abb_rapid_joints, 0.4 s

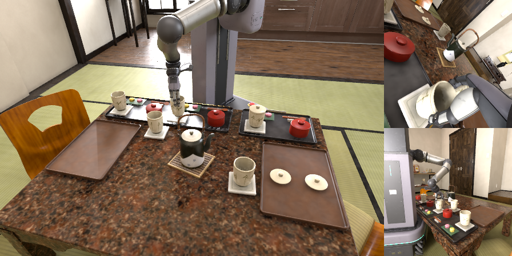R joints -4 81 51 120 -54 93 -1, -52 -338 436, 1 1 -100, 71 -70 0, 63, tips 13 1 105, 20 77 105, 5 77 106, -9 36 47. Torso joints 482. Base. Camera 721 -991 996, -58 56 -58, 71 71 -3
MoveAbsJ [-3.5,80.9,51.4,119.9,-54.1,93.2,-1.1], vmax, fine, tool0;
g_MoveTo 63.3;
Set_thumb [12.7,0.7,104.8];
Set_index [19.9,76.6,105.2];
Set_middle [4.7,76.5,105.5];
Set_ring [-8.9,35.9,46.8];
Set_torso [481.9];
Set_base [0.0,0.0,0.0];

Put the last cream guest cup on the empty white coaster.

MoveAbsJ [-3.5,79.3,52.1,118.2,-52.8,92.8,-0.8], vmax, fine, tool0;
g_MoveTo 48.6;
Set_thumb [12.7,6.2,104.8];
Set_index [19.9,73.1,105.2];
Set_middle [4.7,74.0,105.0];
Set_ring [-8.9,35.9,46.7];
Set_base [0.1,0.0,0.0];
